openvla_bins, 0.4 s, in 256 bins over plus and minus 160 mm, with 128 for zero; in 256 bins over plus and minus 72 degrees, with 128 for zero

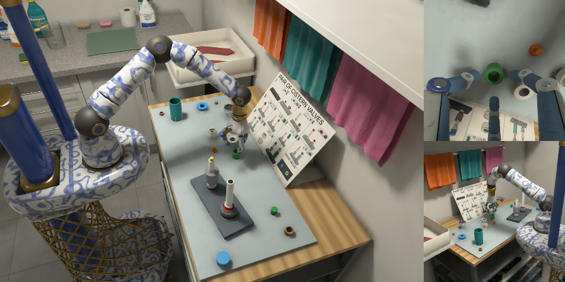R 104 18 1267, -1 73 69, -21 -67 71, 53, tips 0 -35 147, 30 17 146, -30 17 147. Base. Camera 1815, 0 -72 -70

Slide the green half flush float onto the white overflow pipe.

128 129 130 128 128 128 95 128 128 128 128 128 128 128 128 128 128 128 128
